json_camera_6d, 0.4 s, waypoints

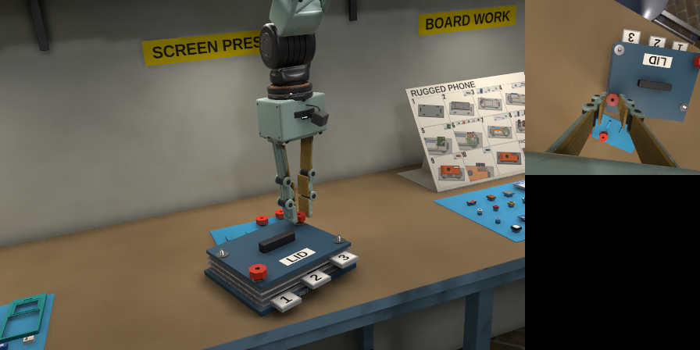R 76 71 984, 9 95 31, -80 25 -54, 29. Base. Camera 1277, -9 -95 -31
{"arm": {"position": [0.076, 0.071, 0.984], "rotation": [0.593, 0.203, -0.779, -0.801, 0.251, -0.544], "gripper": 0.029}, "base": [0.000, 0.000, 0.000]}

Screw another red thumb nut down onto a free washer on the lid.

{"arm": {"position": [0.076, 0.071, 0.984], "rotation": [0.596, 0.202, -0.777, -0.798, 0.252, -0.547], "gripper": 0.044}, "base": [0.000, 0.000, 0.000]}
